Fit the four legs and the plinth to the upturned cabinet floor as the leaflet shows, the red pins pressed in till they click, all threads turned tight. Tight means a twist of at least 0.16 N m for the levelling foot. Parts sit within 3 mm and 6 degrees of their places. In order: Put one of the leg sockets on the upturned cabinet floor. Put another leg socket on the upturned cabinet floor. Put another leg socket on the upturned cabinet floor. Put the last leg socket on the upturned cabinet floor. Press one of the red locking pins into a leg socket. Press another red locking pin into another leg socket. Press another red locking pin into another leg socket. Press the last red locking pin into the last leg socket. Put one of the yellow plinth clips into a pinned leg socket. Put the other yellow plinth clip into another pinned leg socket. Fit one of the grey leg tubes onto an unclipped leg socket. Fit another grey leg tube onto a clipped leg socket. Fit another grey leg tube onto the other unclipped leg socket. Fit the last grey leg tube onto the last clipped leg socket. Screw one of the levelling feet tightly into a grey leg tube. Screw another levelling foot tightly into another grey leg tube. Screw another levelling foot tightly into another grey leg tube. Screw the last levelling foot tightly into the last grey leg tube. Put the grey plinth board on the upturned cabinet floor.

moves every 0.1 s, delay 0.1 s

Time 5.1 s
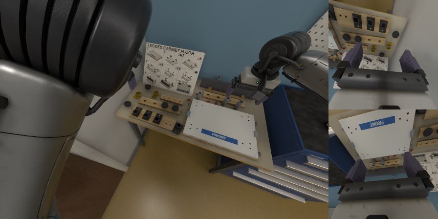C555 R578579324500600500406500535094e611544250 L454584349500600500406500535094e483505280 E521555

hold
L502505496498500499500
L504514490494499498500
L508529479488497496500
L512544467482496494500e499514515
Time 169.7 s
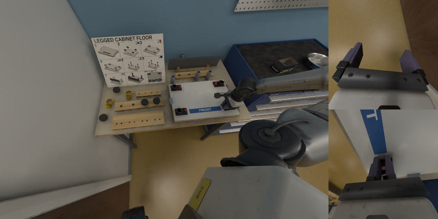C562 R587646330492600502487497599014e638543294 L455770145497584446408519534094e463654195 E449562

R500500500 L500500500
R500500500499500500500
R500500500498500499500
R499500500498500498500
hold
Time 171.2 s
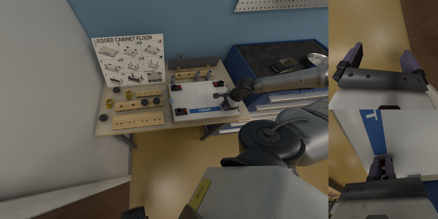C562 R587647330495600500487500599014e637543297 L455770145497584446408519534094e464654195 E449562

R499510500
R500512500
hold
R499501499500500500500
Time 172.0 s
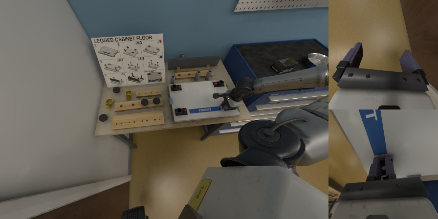C562 R587647330495600500487500599014e636543297 L455770145497584446408518534094e464654195 E449562

L500500499
R499501500 L500500499
R500502500500500501500
R500503500
R499504500
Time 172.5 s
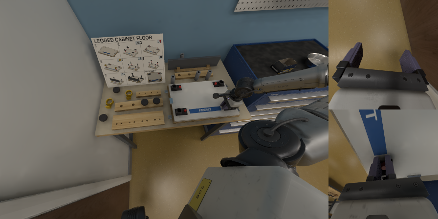C562 R587647330495600500487500599014e637543297 L455770145497584446408519534094e464654195 E449562

R499505500
R499506500
hold
hold
R499500499500500500500
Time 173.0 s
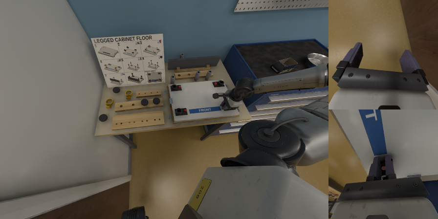C562 R587647330495600499487500599014e636543297 L455771145497584446408519534094e464654195 E449562

hold
hold
hold
R500500500500500500500
hold
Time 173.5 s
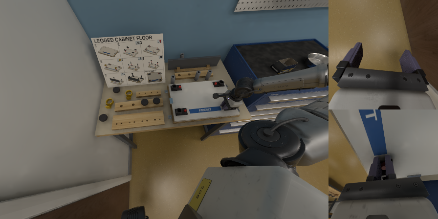C562 R587647330496600500487500599014e636543297 L455770145497584446408519534094e464654195 E449562

hold
hold
R500500500500500500540
R500500500500500500540
R500500500500500500540
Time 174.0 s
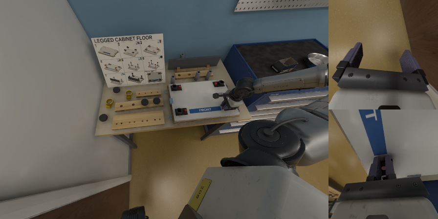C562 R587647330496600500487500599019e636543297 L455770145497584446408518534094e464654195 E449562

R500500500500500500539
hold
hold
hold
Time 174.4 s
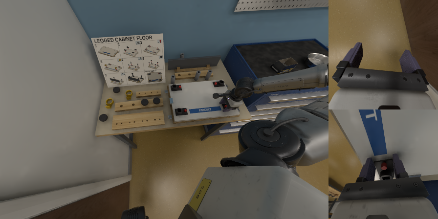C562 R587647330496600500487500599055e636543297 L455770145497584446408518534094e464654195 E449562

hold
hold
R499497500500500501500
R497492500500499501500
R485486503500497501500
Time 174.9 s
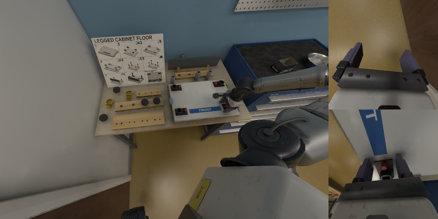C562 R587647330495600500487500599058e637543297 L455770145497584446408518534094e464654195 E449562

R471482506500494500500
R454486510500491500500
R441494513500489499500e483526542
R434500515501487499500e476536550
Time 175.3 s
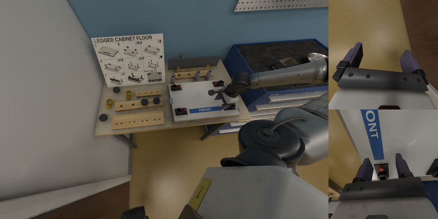C562 R575640333495600499479499598058e634544302 L455770145497584446408519534094e464654195 E449562

R433502515501487500500
R434502515501487500500
R434501515500487500500
R434501515500487500500
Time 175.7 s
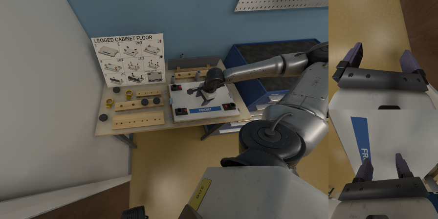C562 R547640339496600499461499592058e621559323 L455770145497584446408518534094e464654195 E449562

R433502514501487500500 L500500500
R434502514501487500500
R434501514501487499500
R434501515501487499500e440524524
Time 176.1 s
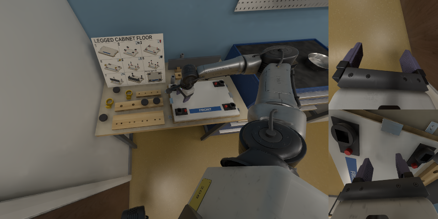C562 R519641345496600499444499583058e600574339 L455770145497584446408518534094e464654195 E449562

R433501515501487500500e436517520
R434501515501487500500e436514515
R435502515501487500500e437516509
R435502515501488500500e436514504
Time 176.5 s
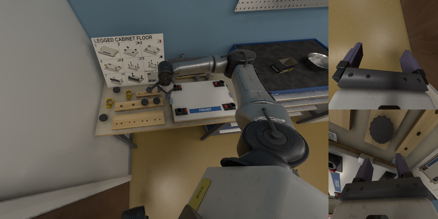C562 R491641351498600499429499571058e572583348 L455770145497584446408518534094e464654195 E449562

R434502514501488500500e433509500
R434502515501487500500
R435502515501487500500
R437502515501487500500
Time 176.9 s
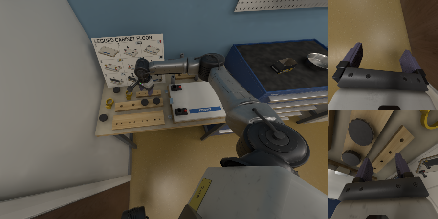C562 R462642357499600499417499556058e544588348 L455770145497584446408519533094e464654195 E449562

R440502514501488500500
R453502511501491500500
R470501508501494500500
R487501506
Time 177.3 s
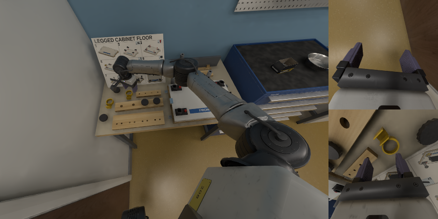C562 R436643362500600499409500541058e513587339 L455770145497584446408518534094e464654195 E449562

hold
hold
hold
hold
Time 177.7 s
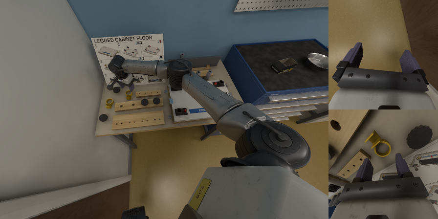C562 R434643363499600500408500539058e511587338 L455770145497584446408519534094e464654195 E449562

R500500500
R500502500
R500506500
R500511500
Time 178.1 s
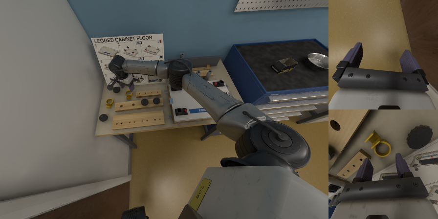C562 R434643363499600500408499539058e512587338 L455770145497584446408518534094e464654195 E449562

R499515500
R499517500
R500516500
R501514501
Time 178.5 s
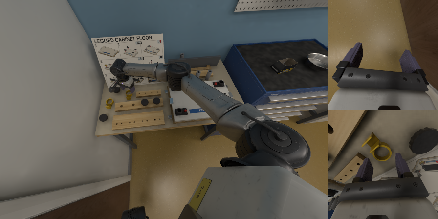C562 R434649363499600500408499539058e510590337 L455770145497584446408518534094e464654195 E449562

R500512500
R500510500
R500507500
R500504500
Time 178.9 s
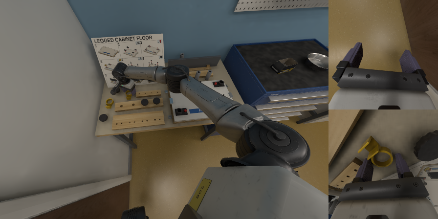C562 R434654363499600500408500539058e509592335 L455770145497584446408518534094e464654195 E449562

R500502500
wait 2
R500500500500500500460
R500500500500500500460
R500500500500500500460
